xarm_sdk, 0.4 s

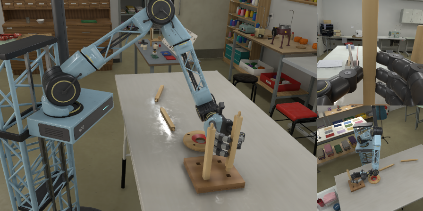R 751 -5 1103, 47 -88 0, -88 -47 0, 16, tips 0 -22 176, 30 16 179, 0 18 178, -30 19 178. Camera 777 -945 1683, -27 86 -43, 95 32 3
arm.set_servo_cartesian([751.4, -4.7, 1103.3, -130.9, -89.8, -111.3])
arm.set_gripper_position(91)
arm.move_thumb(0.0, -21.8, 175.5)
arm.move_index(30.3, 16.4, 178.5)
arm.move_middle(0.0, 17.8, 178.0)
arm.move_ring(-30.3, 18.8, 178.0)

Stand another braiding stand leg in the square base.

arm.set_servo_cartesian([752.6, 0.8, 1094.3, -102.9, -89.4, -138.8])
arm.set_gripper_position(8)
arm.move_thumb(0.0, -1.1, 167.3)
arm.move_index(30.3, 3.6, 174.3)
arm.move_middle(0.0, 6.8, 174.0)
arm.move_ring(-30.3, 8.1, 174.2)
